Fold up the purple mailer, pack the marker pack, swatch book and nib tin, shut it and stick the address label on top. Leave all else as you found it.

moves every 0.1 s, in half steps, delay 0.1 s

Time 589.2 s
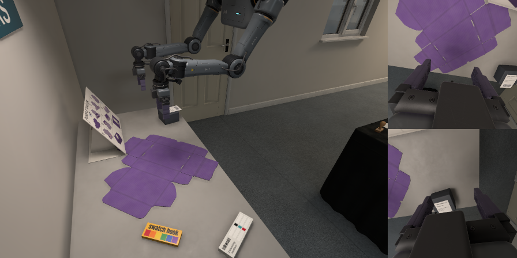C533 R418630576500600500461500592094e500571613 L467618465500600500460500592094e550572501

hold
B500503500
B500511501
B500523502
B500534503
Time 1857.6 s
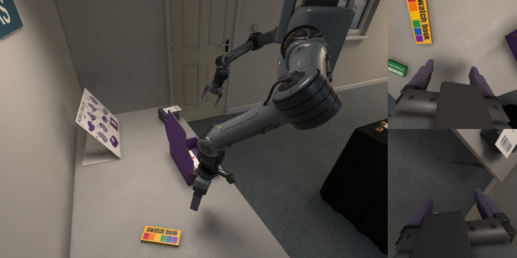C533 R530656579468594512412466532093e606564617 L505665378480598494534513593082e556542344

L411522447515482510500
L415522450515484510500
L420522452512486510500
L433518459508488507500
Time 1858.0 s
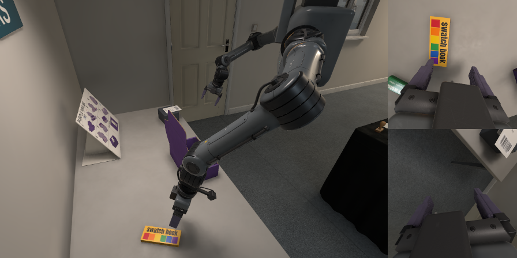C533 R530656579468594512412466532093e606564617 L485670366473596502520504598082e550544347

L446514467506492503500
L463510477504494503500
L475506484
L487502493501498502500
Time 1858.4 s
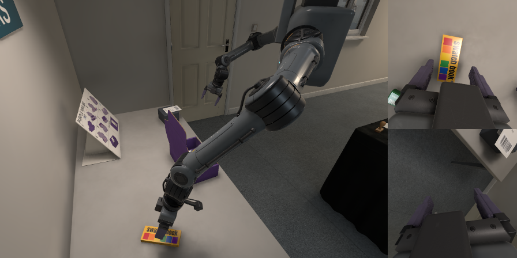C533 R530656579468594512412466532093e606564617 L475673359470595504514500599082e544548351

L495500498
hold
hold
L503520496
L504542495
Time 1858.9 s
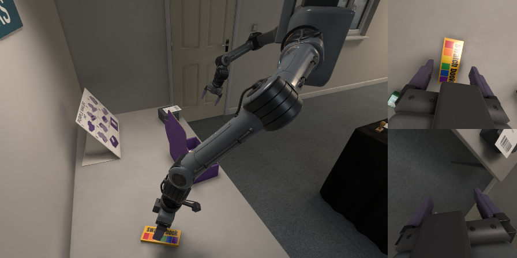C533 R530656579468594512412466532093e606564617 L473673359469595504514500599082e543548352

L504552498
L502552499
L502542499
L502530499500500500460
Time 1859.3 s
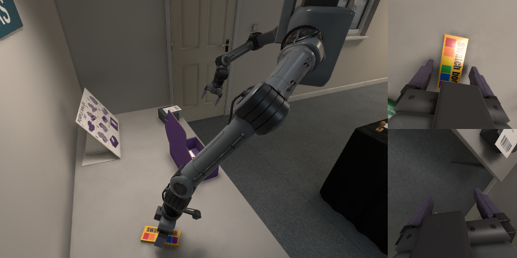C533 R530656579468594512412466532093e606564617 L474683358470595504514500599082e539555356

L500514500500500500460
L500504500500500500460
hold
L500500500500500500460
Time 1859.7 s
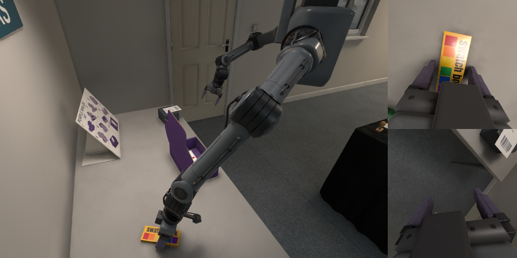C533 R530656579468594512412466532093e606564617 L474687358470595504514500599074e537558358

L500500500500500500460
L500496500500500500490
L500478500500500500490
L497456499500504500490e509468482
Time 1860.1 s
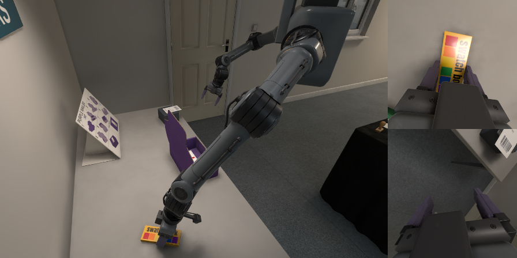C533 R530656579468594512412466532093e606564617 L474687358470595504514500599055e537557358

L498436496500520500500
L500426500500538500500
L505426502500550500500
L509432504502554499500
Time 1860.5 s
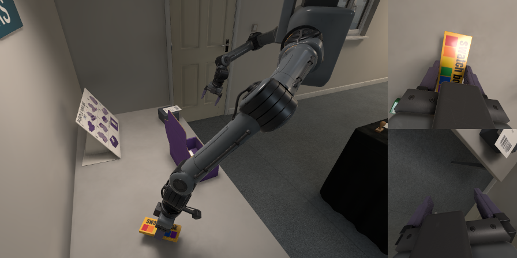C533 R530656579468594512412466532093e606564617 L474674358470595509529500596055e542549352

L520442508502556499500
L531454511500558500500
L541470514500556500500
L545482517502556499500
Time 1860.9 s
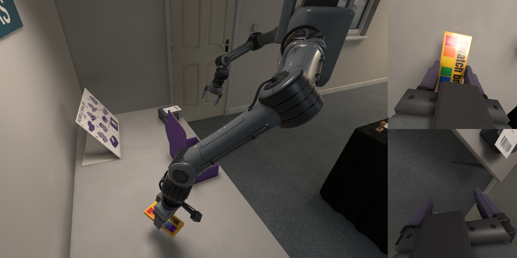C533 R530656579468594512412466532093e606564617 L478661359477595520566500575055e550543347

L546490519502556499500
L545496517500556500500
L545498517500556500500
L545498517500558500500
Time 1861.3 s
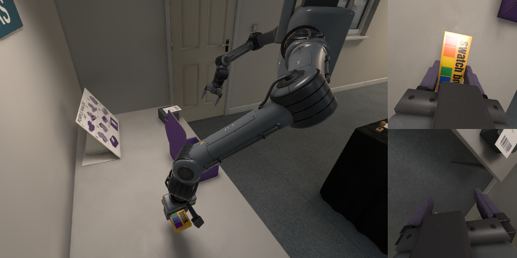C533 R530656579468594512412466532093e606564617 L489658363487595528591500540055e554542345

L542498516500556500500
L541498514500556500500
L541498514500556500500
L541500514501556497500
